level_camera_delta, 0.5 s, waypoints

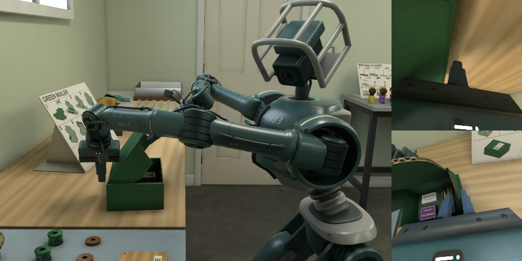R -138 335 1263, -79 61 -10, -10 3 99, 22. L -271 421 1132, -4 94 33, -99 0 -12, 0. Base. Camera 481, 0 23 97, 100 -2 0

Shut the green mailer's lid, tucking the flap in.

R514485503502499491500 L500500500500500500501 B500500500
